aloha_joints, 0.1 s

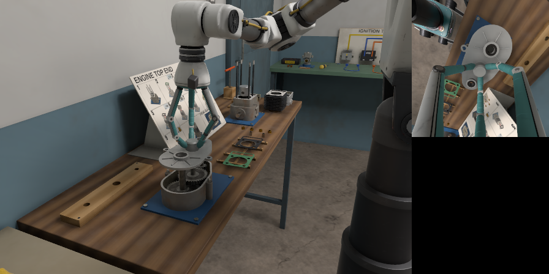R joints 53 38 -75 125 59 -98 88, 442 -75 139, 3 2 -100, 99 -11 3, 27, tips 0 -20 198, 16 10 198, -18 10 199. Torso joints 470. Base. Camera 151 615 451, 32 -87 -37, -94 -34 -1
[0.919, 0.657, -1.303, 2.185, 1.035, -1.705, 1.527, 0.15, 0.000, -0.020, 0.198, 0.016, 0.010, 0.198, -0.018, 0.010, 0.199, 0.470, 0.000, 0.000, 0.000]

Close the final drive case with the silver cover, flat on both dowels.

[0.911, 0.657, -1.307, 2.180, 1.024, -1.695, 1.524, 0.07, 0.000, 0.006, 0.189, -0.018, -0.010, 0.181, 0.018, -0.012, 0.181, 0.470, 0.000, 0.000, 0.000]
